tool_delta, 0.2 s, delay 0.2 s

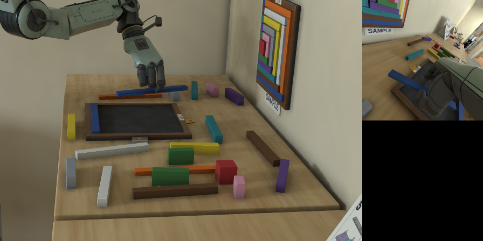R -55 487 1644, 14 99 6, 39 0 -92, 6, tips 23 37 129, 25 70 131, 8 54 76, -14 51 67. Base. Camera 542, 1 33 94, 100 -5 0

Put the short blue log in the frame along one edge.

R461480518496498528494t502508497i501492496m500499501r500500500
